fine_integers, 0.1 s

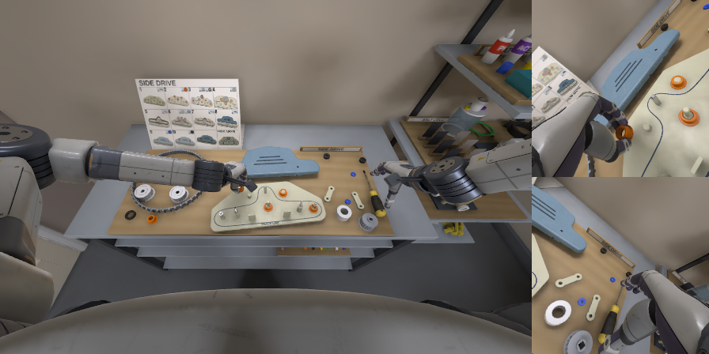R 448 -360 161, 0 0 -100, 100 0 0, 96, tips 15 -12 123, 21 106 124, 4 106 125, -13 107 122, -28 104 102. L 490 92 105, 0 0 -100, -96 30 0, 18, tips 15 -30 124, 23 -63 125, 6 -64 125, -11 -43 56, -22 -42 51. Base. Head 0 54. Camera 123 -1 676, 58 0 -81, 0 -100 0
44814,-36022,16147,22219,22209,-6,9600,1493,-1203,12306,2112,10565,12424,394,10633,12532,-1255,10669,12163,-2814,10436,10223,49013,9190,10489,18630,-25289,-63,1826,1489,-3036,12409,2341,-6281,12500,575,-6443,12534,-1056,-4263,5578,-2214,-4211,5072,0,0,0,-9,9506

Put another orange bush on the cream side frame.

44788,-35984,16181,22217,22210,10,9600,1492,-1200,12307,2113,10562,12425,393,10631,12533,-1256,10666,12164,-2815,10434,10224,49634,6613,10832,18050,-25715,-74,375,1587,-4313,12047,2267,-5801,12356,566,-5741,12259,-1015,-4219,5631,-2156,-4169,5097,0,-8,-1,-27,9503
